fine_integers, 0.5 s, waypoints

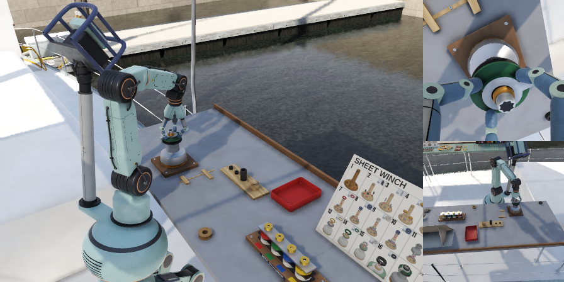R 280 74 166, -6 12 -99, -23 96 13, 58, tips 0 -25 143, 39 19 147, -39 18 146. Base. Camera -743 -1010 941, 67 56 -49, 62 -78 -5
28036,7403,16586,3688,-30708,-1928,5831,0,-2518,14313,3911,1904,14660,-3871,1823,14621,0,0,0

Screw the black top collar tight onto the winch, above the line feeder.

28042,7375,16457,3690,-30681,-1932,7908,0,-4760,14663,4054,2301,14669,-4104,2390,14632,14,15,-1
